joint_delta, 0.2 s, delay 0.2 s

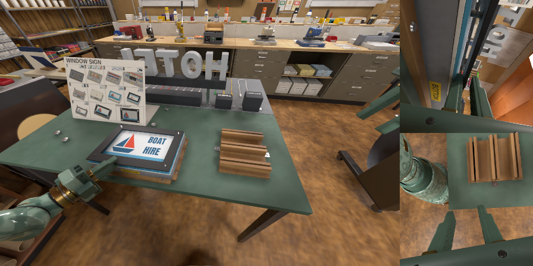R joints 124 81 -83 104 -102 130 -102, 399 -365 275, 1 44 -90, 100 0 1, 35. L joints 42 90 -81 125 62 44 67, 436 288 65, 80 -60 -4, 5 0 100, 13. Torso joints 260. Base. Head 0 44. Camera 181 0 449, 72 0 -70, 0 -100 0

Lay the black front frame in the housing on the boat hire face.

R500500500500500500500500 L499503500503500502498507
